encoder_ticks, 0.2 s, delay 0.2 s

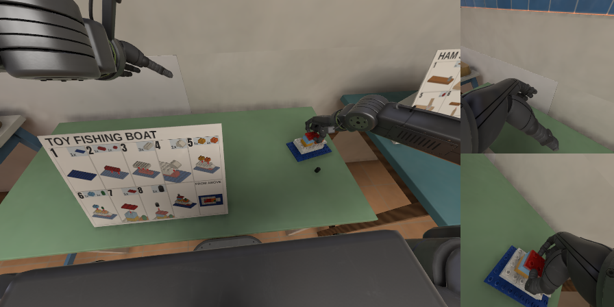R joints 94 83 -107 116 68 -48 33, 470 -349 85, -7 2 -100, 98 16 -7, 17, tips 14 19 90, 14 59 91, 5 37 54, -8 35 49, -18 34 44. L joints 146 48 -118 135 68 -72 154, 476 124 364, 53 -51 -67, -69 -73 1, 81, tips 13 10 103, 18 -89 104, 3 -89 105, -11 -90 102, -24 -88 86. Torso joints 615. Base. Camera 121 -8 535, 56 -5 -83, -10 -100 0
3113,2991,831,3367,2826,1504,2419,17,14,19,90,14,59,91,5,37,54,-8,35,49,-18,34,44,3706,2598,704,3585,2819,1226,3797,81,13,10,103,18,-89,104,3,-89,105,-11,-90,102,-24,-88,86,615,0,0,2048

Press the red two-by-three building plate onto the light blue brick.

3102,2986,825,3360,2818,1518,2422,1,16,31,87,16,45,85,5,37,53,-8,36,48,-18,35,43,3706,2596,704,3583,2820,1227,3797,81,13,10,103,18,-89,104,3,-89,105,-11,-90,102,-24,-88,86,614,0,0,2048
